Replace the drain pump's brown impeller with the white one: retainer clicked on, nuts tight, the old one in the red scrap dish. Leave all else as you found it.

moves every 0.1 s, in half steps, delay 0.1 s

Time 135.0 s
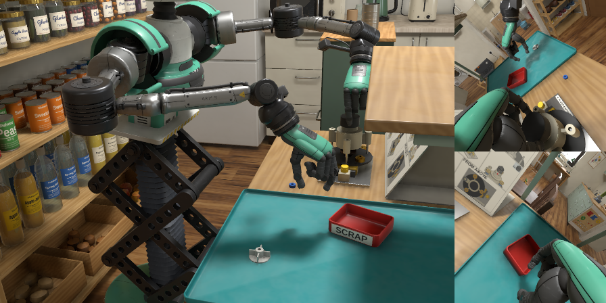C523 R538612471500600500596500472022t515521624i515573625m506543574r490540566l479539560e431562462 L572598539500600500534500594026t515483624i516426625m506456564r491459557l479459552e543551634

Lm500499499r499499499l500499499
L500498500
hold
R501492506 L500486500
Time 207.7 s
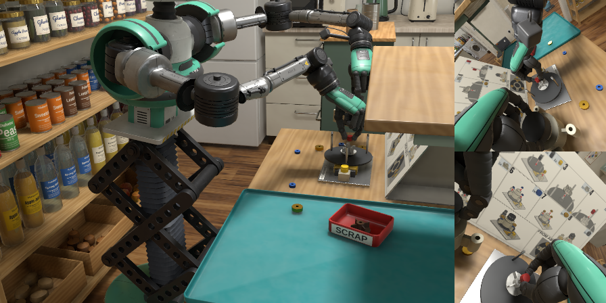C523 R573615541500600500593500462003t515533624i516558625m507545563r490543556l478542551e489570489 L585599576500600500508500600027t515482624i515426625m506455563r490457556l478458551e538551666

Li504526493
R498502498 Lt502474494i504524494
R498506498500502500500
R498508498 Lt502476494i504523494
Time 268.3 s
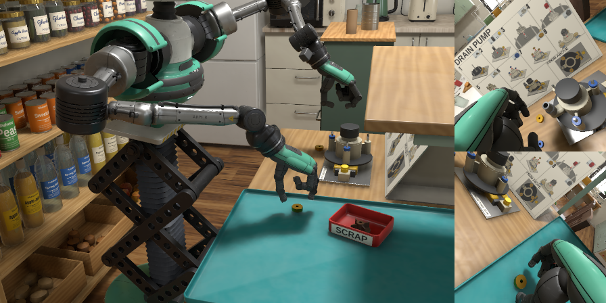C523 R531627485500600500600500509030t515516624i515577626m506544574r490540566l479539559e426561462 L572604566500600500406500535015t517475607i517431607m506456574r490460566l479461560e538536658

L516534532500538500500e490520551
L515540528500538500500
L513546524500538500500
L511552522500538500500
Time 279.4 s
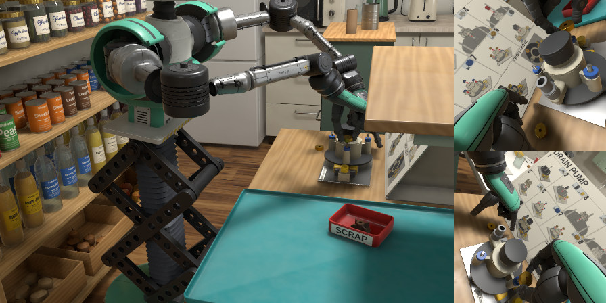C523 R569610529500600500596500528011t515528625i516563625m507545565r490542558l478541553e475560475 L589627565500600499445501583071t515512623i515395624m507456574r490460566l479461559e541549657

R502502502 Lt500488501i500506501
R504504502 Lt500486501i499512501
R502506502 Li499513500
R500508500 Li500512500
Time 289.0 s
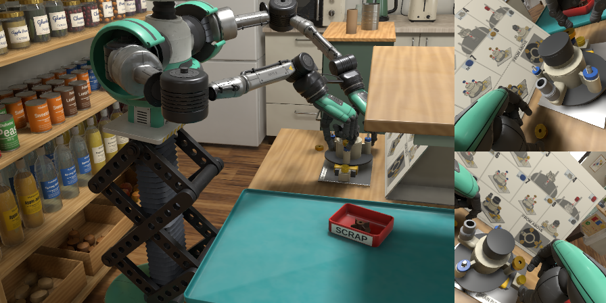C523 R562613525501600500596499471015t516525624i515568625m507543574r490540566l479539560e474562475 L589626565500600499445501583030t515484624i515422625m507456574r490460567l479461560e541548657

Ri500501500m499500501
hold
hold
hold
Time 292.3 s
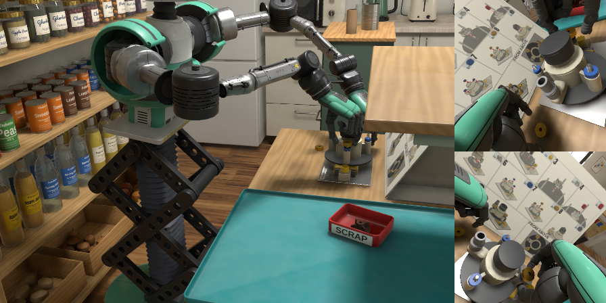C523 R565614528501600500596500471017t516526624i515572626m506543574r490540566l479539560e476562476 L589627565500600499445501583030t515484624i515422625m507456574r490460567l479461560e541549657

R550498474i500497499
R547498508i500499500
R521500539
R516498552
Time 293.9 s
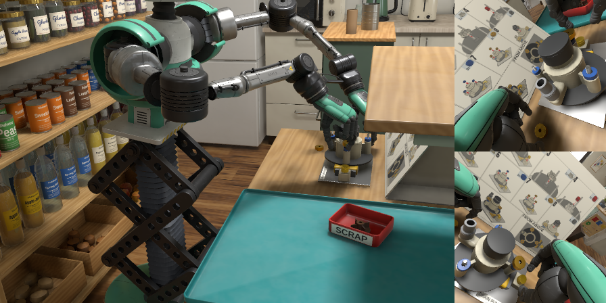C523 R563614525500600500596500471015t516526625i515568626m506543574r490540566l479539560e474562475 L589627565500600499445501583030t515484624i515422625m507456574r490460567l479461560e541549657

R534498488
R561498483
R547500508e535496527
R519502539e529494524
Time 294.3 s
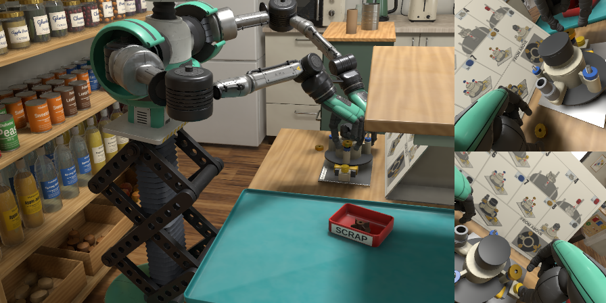C523 R571614523500600500596500471015t516526625i515568626m506543574r490540566l479539560e479562478 L589627565500600499445501583030t515484624i515422625m507456574r490460567l479461560e541549657

R514498552
R517498555
R490498551t512504500
R455500535t513511499
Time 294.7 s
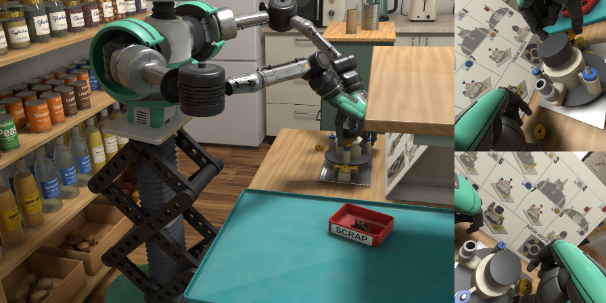C523 R573614532500600500596500471023t510517625i515568626m506543574r490540566l479539560e484562483 L589626565500600500445501584030t515484624i515422625m507456574r490460567l479461560e541549657

R456502495t504506499
R479500459t499501500
R482498447e465492471
R476500447t498499500i499497499
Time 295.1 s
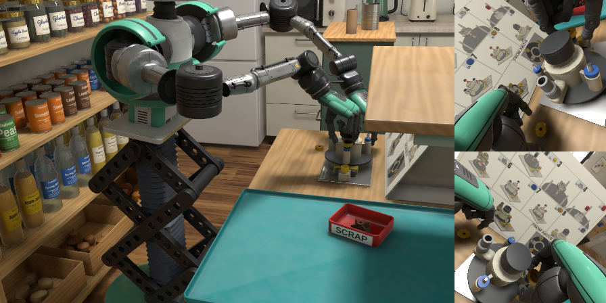C523 R567614531501600500596499471017t517526624i516572626m506543574r490540566l479539560e478562478 L589627565500600499445501583030t515484624i515422625m507456574r490460567l479461560e541549657

R509500459i499494499
R550500472i500498499
R547500508
R521500539
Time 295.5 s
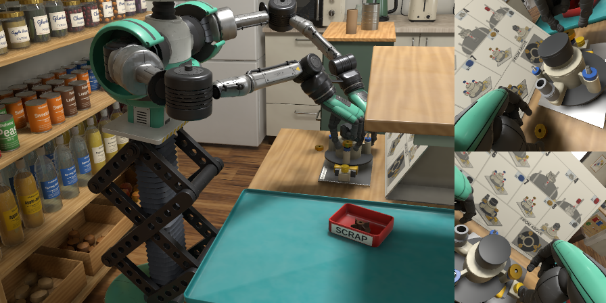C523 R571614523500600500596500471015t516525624i515568625m506543574r490540566l479539560e479562478 L589626565500600499445501583030t515484624i515422625m507456574r490460567l479461560e541549657

R516498552
R517498555e536496533
R490498551t511505501e516494514
R455498535t512511500e487496488
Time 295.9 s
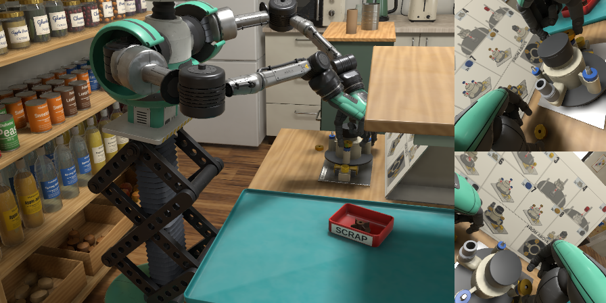C523 R573614532500600500596500471023t511518625i515568625m506543574r490540566l479539560e484562483 L589626564501600500445501584030t515484624i515422625m507456574r490460567l479461560e541548657

R456502495t504505500
R479500459t499501500
R483500445
R478502447i499497500
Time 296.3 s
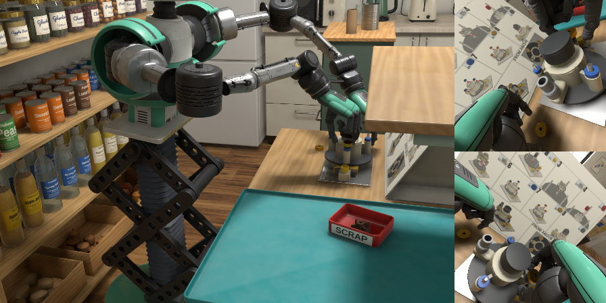C523 R567614531501600500596499471017t516526625i516573626m506543574r490540566l479539560e478562478 L589627565500600499445501583030t515484624i515422625m507456574r490460567l479461560e541548657

R509500459i499494500
R550498474i500497500
R547500508i500499500e533494524
R521502539
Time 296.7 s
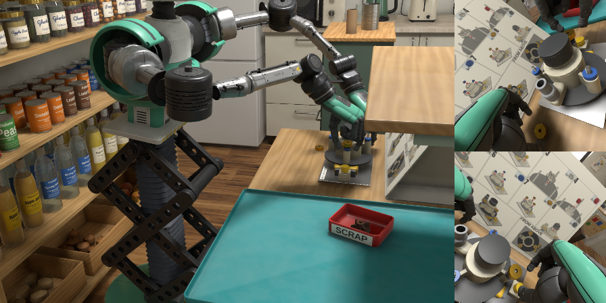C523 R571614523500600500596500471015t515526625i515568626m506543574r490540566l479539560e479562478 L589626565500600499445501583030t515484624i515422625m507456574r490460567l479461560e541549657

R516498552
R524496553
R523498539t512505500
Rt513513499
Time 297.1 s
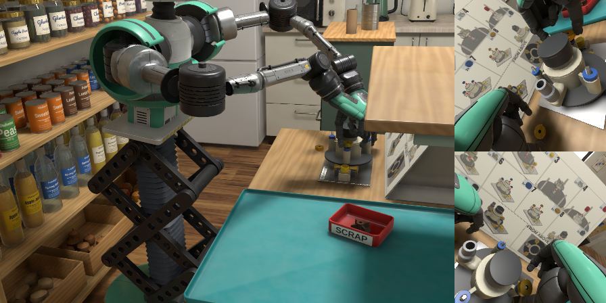C523 R574614532500600500596500471025t510515625i515568626m506543574r490540566l479539560e485562484 L588626564501600500445501584030t515484624i515422625m507456574r490460567l479461560e541549657

Rt507510498
Rt504506499
R494498501
R470498510t503507499
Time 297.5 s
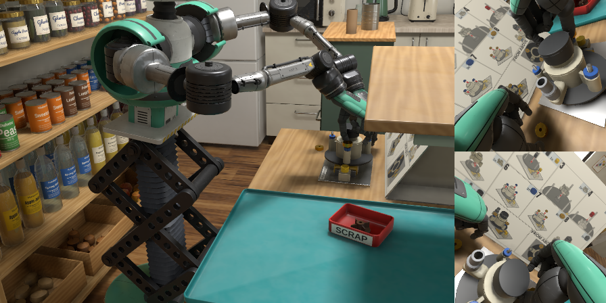C523 R575614533500600500596500471017t516523624i515568626m506543574r490540566l479539560e485562484 L589627565500600499445501583030t515484624i515422625m507456574r490460567l479461560e541549657

R448500514
R457500491t501502500
R480500463t498498501
R486500450t497496501e469492474
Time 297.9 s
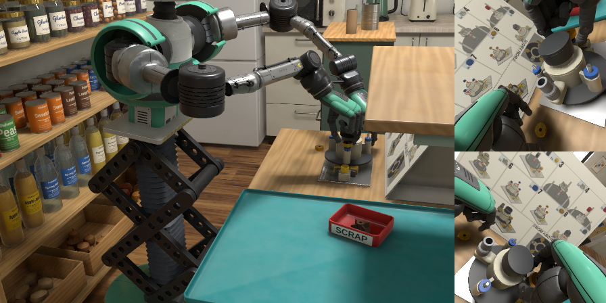C523 R568614533501600500596499471012t518529624i515569626m506543574r490540566l479539560e480563479 L589627565500600499445501583030t515484624i515422625m507456574r490460567l479461560e541549657

R482502453
R507498463
R539498479
R537500509
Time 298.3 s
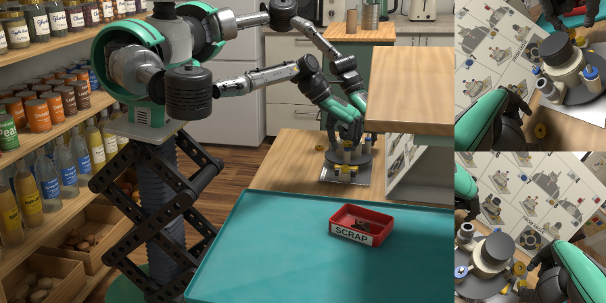C523 R568614524501600500596500471015t515525625i515569626m506543574r490540566l479539560e478562477 L589626565500600499445501583030t515484624i515422625m507456574r490460567l479461560e541549657

R518500536
R514498548
R518498551t505501500
R493498543t510505500e516494514
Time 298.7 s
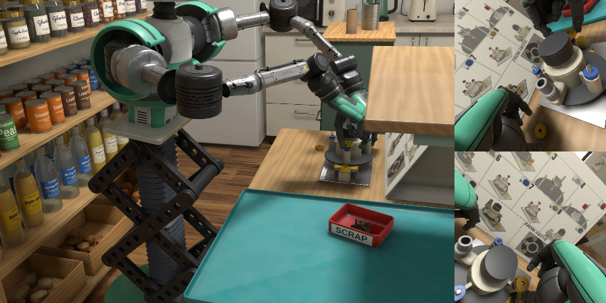C523 R572614529500600500596500471023t506518625i515569626m506543574r490540566l479539560e483563482 L589627565500600500445501584030t515484624i515422625m507456574r490460567l479461560e541549657

R466498528t510510499
R465500492t503505500
R480500463t500501500
R482500449t498499500
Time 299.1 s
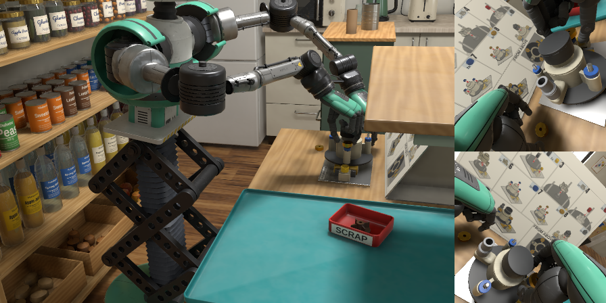C523 R568614532501600500596499471015t517526624i515569626m506543574r490540566l479539560e480562479 L589627565500600499445501583030t515484624i515422625m507456574r490460567l479461560e541549657

R480500453
R508500465
R541498479
R537500509
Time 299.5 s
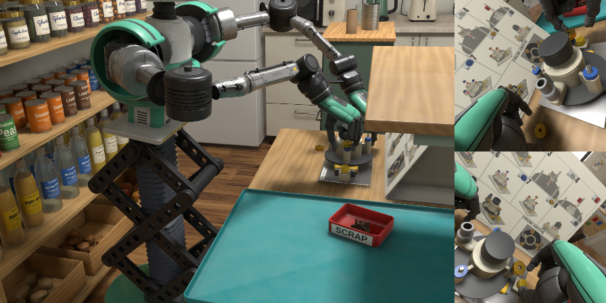C523 R568614524500600500596500471016t515525624i515569626m506543574r490540566l479539560e478562477 L589626565500600499445501583030t515484624i515422625m507456574r490460567l479461560e541549657

R518500536e528494522
R514498548
R518496551
R492498545t510505501
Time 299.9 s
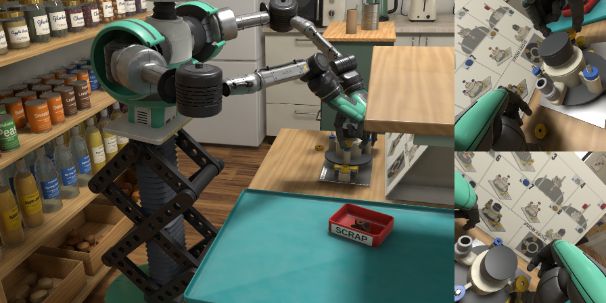C523 R572614529500600500596500471023t506518624i515569626m506543574r490540566l479539560e483562482 L589627565500600500445501584030t515484624i515422625m507456574r490460567l479461560e541549657

R466500528t511510500
R465502494t504506500
R480500463t500501500
R482498449t498499500
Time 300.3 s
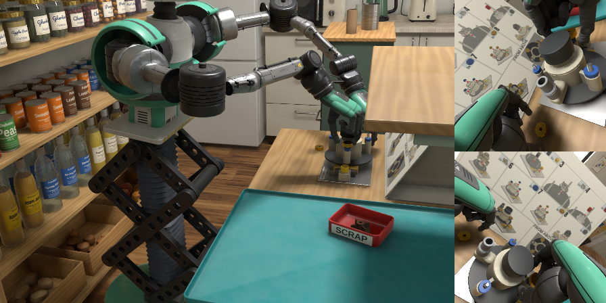C523 R568614533501600500596500471014t518527625i515569626m506543574r490540566l479539560e480562479 L589627565500600499445501583030t515484624i515422625m507456574r490460567l479461560e541549657

R480500453e467492474
R508498465
R541498479
R537500509
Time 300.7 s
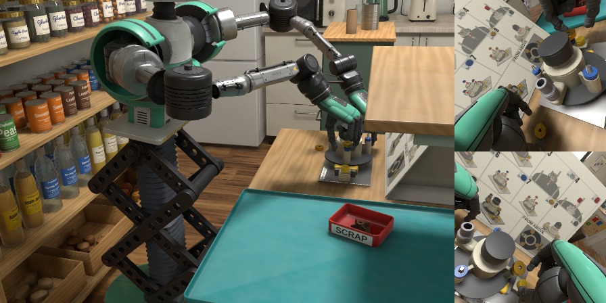C523 R568614524501600500596500471016t516525625i515569626m506543574r490540566l479539560e478562477 L589627565500600499445501583030t515484624i515422625m507456574r490460567l479461560e541549657

R518500536
R514498548
R520498549
R505498539t510505500
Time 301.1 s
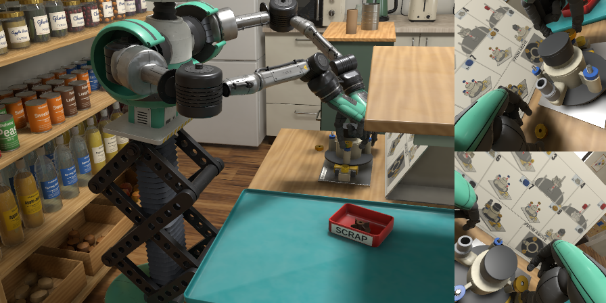C523 R572614529500600500596500471023t507518625i515569626m506543574r490540566l479539560e483562482 L589626565500600500445501584030t515484624i515422625m507456574r490460567l479461560e541549657

R488500519500498498500t510511499
R479502489500484500500t504507499e473494476
R482500469500468500500t499501500e462492467
R489496474500452500500
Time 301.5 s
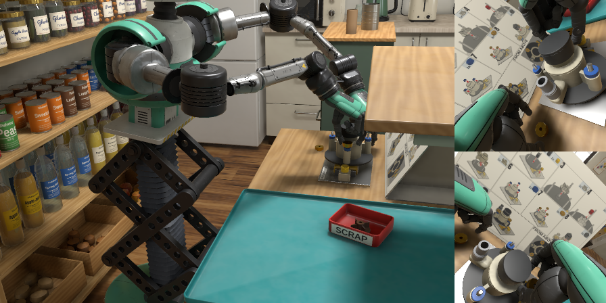C523 R571615532500600500598500479014t518526624i515569626m506543574r490540566l479539560e480561479 L589627565500600499445501583030t515484624i515422625m507456574r490460567l479461560e541548657

R495500489500444500500t497500500
R500500498500460500500t497500500
Rt499500500
hold
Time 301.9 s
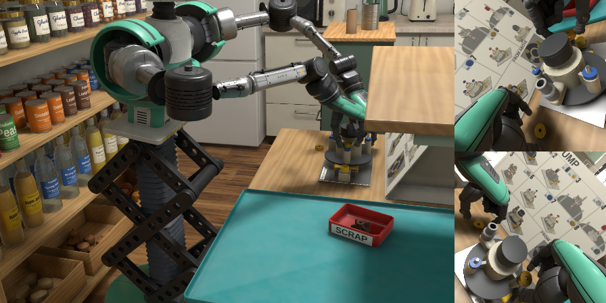C523 R569615529500600500600500509016t515525625i515569626m506543574r490540566l479539560e476562476 L589627565500600499445501583030t515484624i515422625m507456574r490460567l479461560e541549657

R500498500
Rt500504500i500496500
R500498502t500506500i500494500
R500498504t500502499i500498499
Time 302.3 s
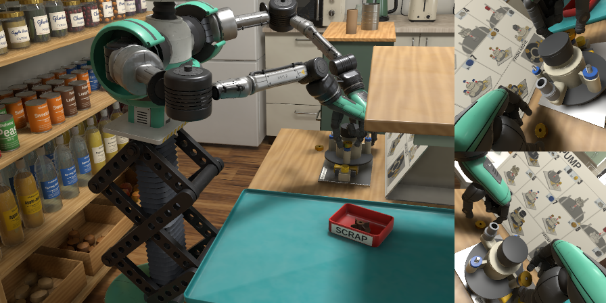C523 R569614529500600500600500509014t515526625i515567626m506543574r490540566l479539560e476562476 L589627565500600499445501583030t515484624i515422625m507456574r490460567l479461560e541549657

R500498504t501508498i501493498m500500499r500501499l500500499
Rt502516495i502487495m501500497r500500497l501500497
Rt502519494i502485495
R500498502500506500500t503521493i502484494m500500497r500500497l501501497
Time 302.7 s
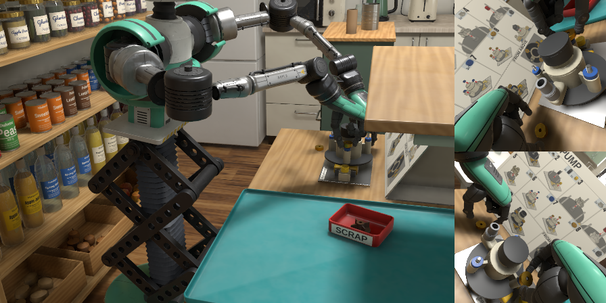C523 R569614530500600500600500509009t514528624i516562624m506543572r490540564l479539558e476562476 L589627565500600499445501583030t515484624i515422625m507456574r490460567l479461560e541549657

R500498502500542500500t504523492i503482493m500500497r500500497l501500497
R500498502500582500500t504524491i503480492m500500497r500500497l500500498e535494527
R500498502500604498500t505526490i504478491m500500497r500500497l500500498
R500496504500600498500m500500497r500500497l500500498
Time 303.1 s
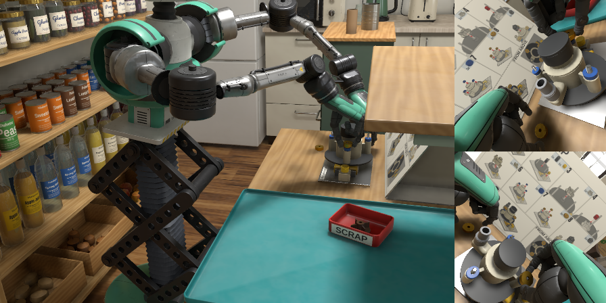C523 R569615530500600500596500471008t513529624i515562624m507543569r491540561l479539555e482562481 L589627565500600500445501583030t515484624i515422625m507456574r490460567l479461560e541549657

R500496504500566500500m500500497l500501498
Ri502477490m500500497r500501498l500501498
R502496502498506500500
Rt509525491m500501498r499501499l500501499
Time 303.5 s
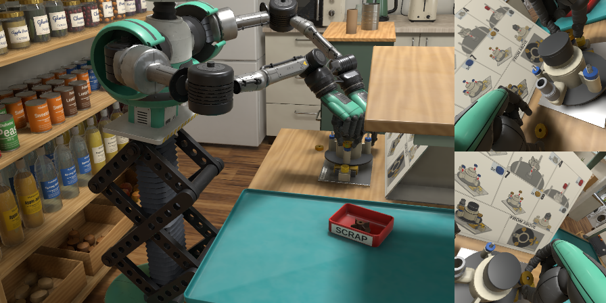C523 R569615530500600500578500437008t511530623i516562624m507544565r491540558l479540552e487563485 L589627565500600500445501583030t515484624i515422625m507456574r490460567l479461560e541549657

hold
Rt506520494i503483494r500501499
R502498502500502500500t501507498i501494498r501500500
Rt499500500i500501500m500499501l500499500
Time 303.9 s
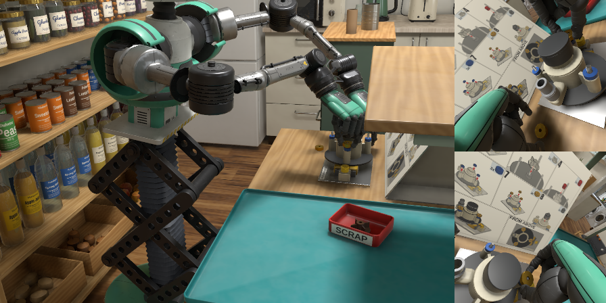C523 R569615529501600500578499437009t513529624i516562624m507544564r490541557l478541551e487563486 L589627565500600499445501583030t515484624i515422625m507456574r490460567l479461560e541549657

R502498502500502500500t499499500i500501500
Rt500499500i500501500
Rt501498500i500502500
R498498500500494500500t501498500i500502500
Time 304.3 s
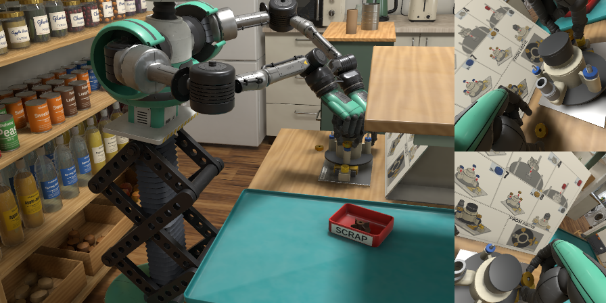C523 R569614530501600500577499436012t511527624i515565625m507543564r491541557l478540551e487563486 L589627565500600499445501583030t515484624i515422625m507456574r490460567l479461560e541549657

R498500500500460500500e475492475
R500500498500430502500t501498500m500500503r499499502l501500502
R498498498500442500500t502499500i500502500m500500506r499499504l501499505
R498500498m500500506r500499504
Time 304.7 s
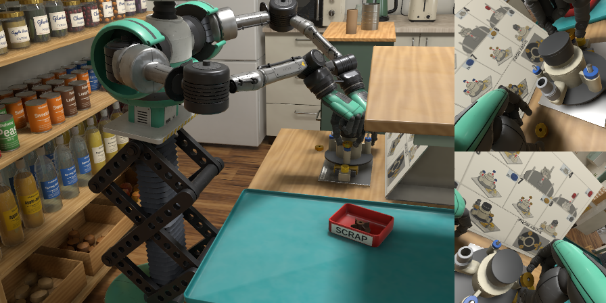C523 R569614530500600499593500463015t513525624i515566625m507543566r490540558l479540553e482562481 L589627565500600499445501583030t515484624i515422625m507456574r490460567l479461560e541548657

Rm500500502r500501504
Rt501500500i499501500m500500502r500501504l500500502
Rm500500502
Ri500501501l500500502
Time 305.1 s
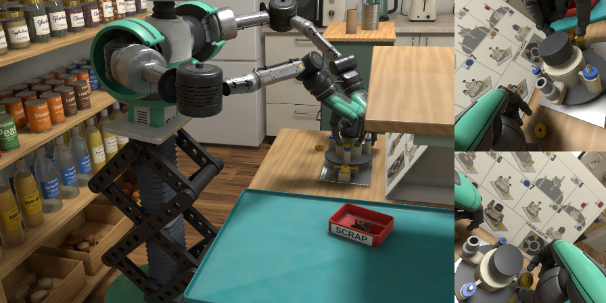C523 R569614530501600500595499467016t514525624i515569625m507543571r490541564l479539557e481562480 L589627565500600499445501583030t515484624i515422625m507456574r490460567l479461560e541548657

Rt500504501i500497501m499500503r500500502l500500502
R498500500l500500502
Rt500505500i500494500
Rt501504499i501496499m500501500
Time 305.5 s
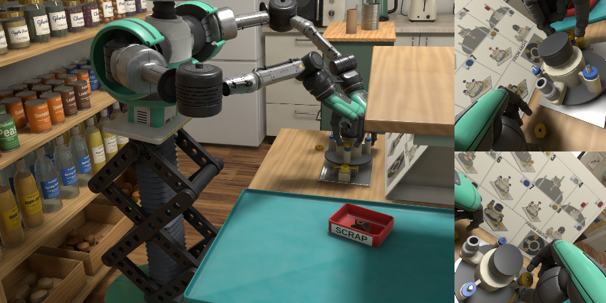C523 R569614530501600500595499467013t515527625i515567626m506543574r490541566l479539559e481562480 L589627565500600499445501583030t515484624i515422625m507456574r490460567l479461560e541548657

R500500498t502512496i502489496m500501498r500500498l500500498
Rt502521493i503481493m500500497r500500497
Rt502526490i503477491m500500497l501500497
Rt502527490m500500497r500500497
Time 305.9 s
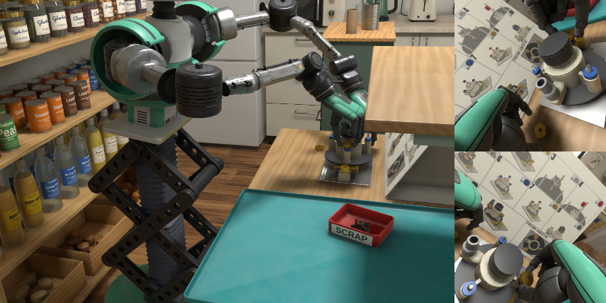C523 R569615530501600500595499467009t516529624i516562624m506544572r490541564l478539558e481562480 L589627565500600499445501583030t515484624i515422625m507456574r490460567l479461560e541548657

R500498500500520500500t502528490i504476491m500500497r500500497l501501498
R500498500502558500500m500500497l501501498
R500498500500564500500i505476490m500500497r500500497l500500498e540498537
R500498500498538500500t504525491i504478491m500500497l500500498
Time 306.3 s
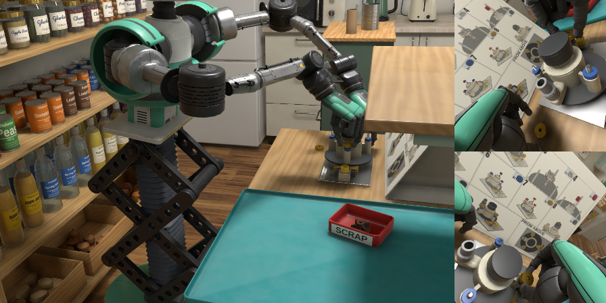C523 R569614530501600501584500445008t513530624i515562625m506544568r490541561l479540555e486562484 L589627565500600499445501583030t515484624i515422625m507456574r490460567l479461560e541549657

Rt505522493i501481493m500500497r499500497l500500498
Rt507522492m500500497l500501498
Rt507519494i501485494r500501498
Rt503510497i502492497r500501500
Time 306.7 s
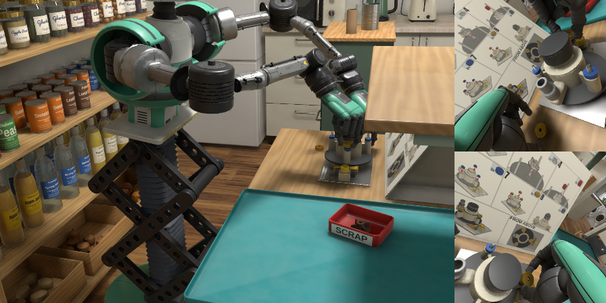C523 R569614530501600500578499437009t513529624i515562625m506544564r490540558l479541552e487562486 L589627565500600499445501583030t515484624i515422625m507456574r490460567l479461560e541549657

Rt498500500i501500500m500500502r500500501l500499501
Rt498499500i501500500m500500502
Ri500501500
Rt499499500i500502500
Rt499498499i500502500
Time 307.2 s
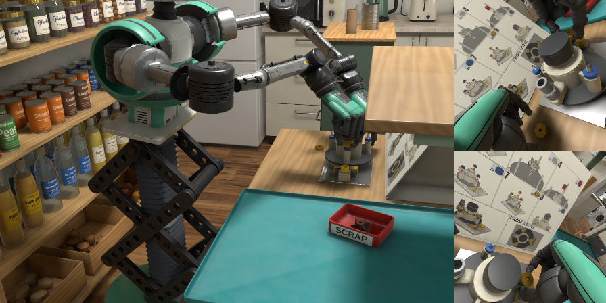C523 R569614529501600500578499437013t512526624i516564625m506544565r490541559l478540553e487562486 L589627565500600499445501583030t515484624i515422625m507456574r490460567l479461560e541549657

Rt499497499i500503500
Rt500497500i500502500r500500501
Rt502499500i500502500m500500504r500500503l501499502
Ri499502500m500500506r500500504l501498503
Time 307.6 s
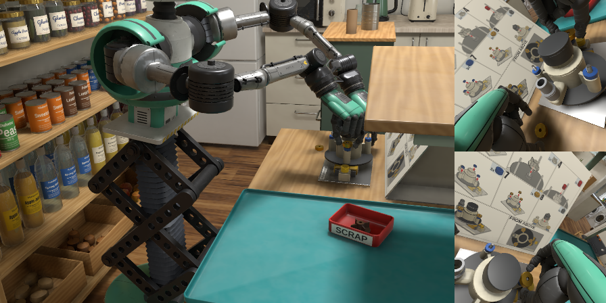C523 R569614529501600500578499437017t512523624i516567625m506544567r490540560l479539554e487562485 L589627565500600499445501583030t515484624i515422625m507456574r490460567l479461560e541549657

Rt502501500m500500506r500500504l500500505
Rm500500502r500501503
Rt501500500m500500502r500500502l500501503
Rm500500502r500500502
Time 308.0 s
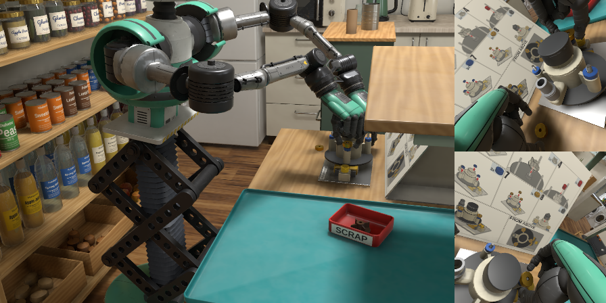C523 R569614529501600500578499437017t514524624i515569625m506543573r490541565l478539559e487562485 L589627565500600499445501583030t515484624i515422625m507456574r490460567l479461560e541549657

hold
Rm500500502
Rm500500501
R500500502
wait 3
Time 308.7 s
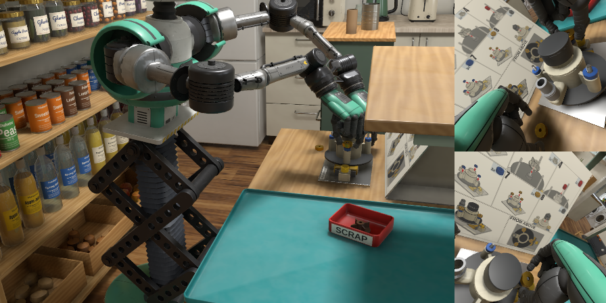C523 R569614530501600500578499437017t514524624i515569625m506543574r490541565l479539559e487562486 L589627565500600499445501583030t515484624i515422625m507456574r490460567l479461560e541549657

R498500500
R498500498502494500500
R498500498500462500500
R500500498500434500500
R500498498500446500500
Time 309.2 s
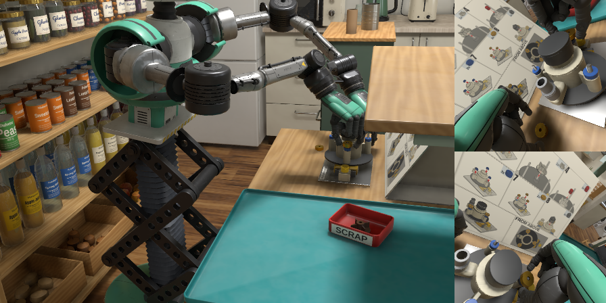C523 R569615530500600500591500457017t514524624i515569625m506543574r490541565l479539559e483562481 L589627565500600499445501583030t515484624i515422625m507456574r490460567l479461560e541549657

hold
hold
hold
Rt501504500i500496500
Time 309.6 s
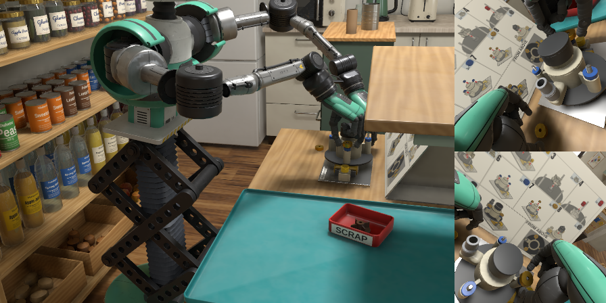C523 R569615530500600500594500467017t514524624i515569625m506543574r490541565l479539559e481562480 L589627565500600499445501583030t515484624i515422625m507456574r490460567l479461560e541549657

R500500500
hold
Rt500498500i500496500
Rt500503500i500498500
Rt501514497i501488496m500500498r500500498l500500498
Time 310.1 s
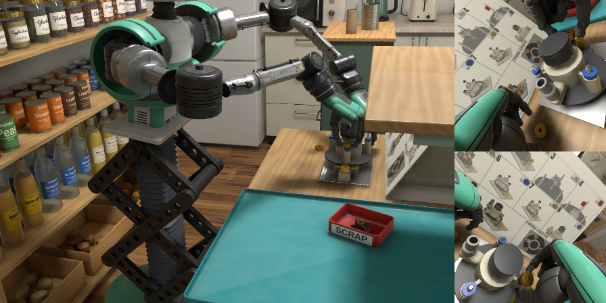C523 R569615530500600500594500467013t515525624i516564625m506543574r490541565l479539559e481562480 L589627565500600499445501583030t515484624i515422625m507456574r490460567l479461560e541549657

Rt502524493i503479492m500500497r500500497l501500497
R500498500500506500500t503527490i504476490m500500497r500500497e504492502
R500498502500538500500t503528490i505475490m500500497r500500497l501501497e524492521
R500498502500566500500m500500497r500500497
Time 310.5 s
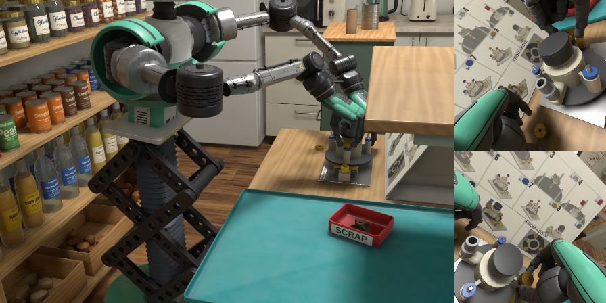C523 R569615529500600501590500457009t515528624i515562624m507543571r490541562l479540556e483562481 L589627565500600500445501583030t515484624i515422625m507456574r490460567l479461560e541549657

R500498504500554500500m500500497r500500497l500500498
R500498502498524500500m500500497r500500497l500500498
hold
Rt508527490m500500497r500501498l500501498
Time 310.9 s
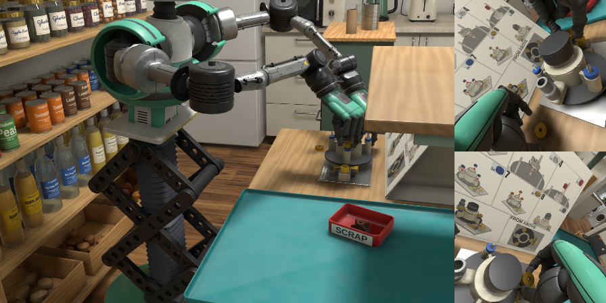C523 R569615530500600500578500437009t511529624i516562625m507544567r490541558l479540553e487562486 L589627565500600499445501583030t515484624i515422625m507456574r490460567l479461560e541549657

Rt506520493i503482493
Rt502507498i501494498m500500501r500500501l500500501
Rt499499500i499500500
Rt499499500i499501500
Rt500498500i500501500
